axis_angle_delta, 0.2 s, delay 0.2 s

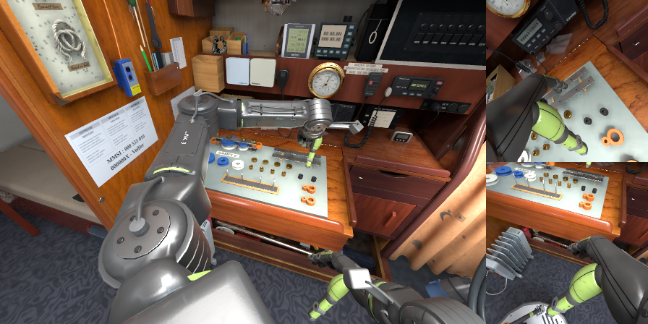R 282 141 64, -42 30 -86, 73 67 -12, 96, tips 15 -12 123, 21 106 124, 4 106 125, -13 107 122, -28 104 102. L 549 434 126, 0 0 -100, -76 -65 0, 96, tips 15 12 123, 24 -105 124, 6 -106 125, -10 -40 67, -21 -39 60. Base. Head 59 38. Camera 65 78 535, 40 67 -62, 86 -51 0

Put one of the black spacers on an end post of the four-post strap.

right position: 0.0 0.0 0.0
left position: -0.3 0.5 -0.7; rotation: -0.36 0.15 0.92 0.5; thumb: 0.0 0.0 0.0; index: 0.0 0.0 0.0; middle: 0.0 0.0 0.0; ring: 0.0 0.0 0.0; little: 0.0 0.0 0.0
base: 0.0 0.0 0.0
